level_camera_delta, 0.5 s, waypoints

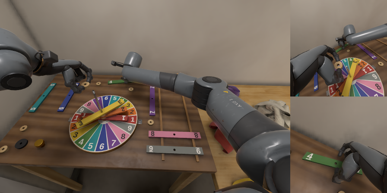R -116 504 626, -27 96 -2, 7 5 100, 24, tips 17 18 108, 26 74 109, 6 44 75, -13 40 67. L -214 311 345, 31 95 -7, -9 -4 -99, 11, tips 17 -27 107, 26 -65 109, 6 -45 66, -13 -42 58. Base. Camera 524, 0 73 69, 100 0 0

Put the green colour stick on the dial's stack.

R496525501502502500501t500500500i500501501m500500500r500500500 L523509492499500501489t501497499i500503499m500500500r500501501 B500500500
